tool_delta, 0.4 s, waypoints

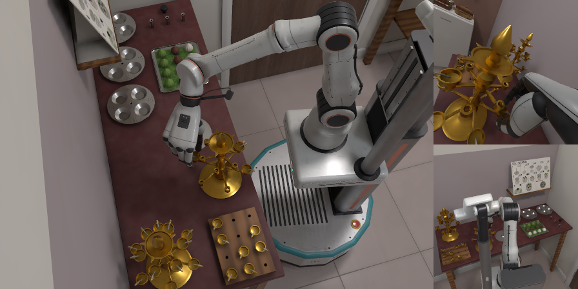R -74 1212 611, 8 99 -7, -34 -4 -94, 22, tips 21 37 177, 22 97 178, 9 62 102, -14 58 89, -31 56 81. Base. Camera 1358, 0 88 47, 100 0 0

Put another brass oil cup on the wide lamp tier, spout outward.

R496514480499499501499t500500500i500499500m500500503r500500505l500500504 B500501500
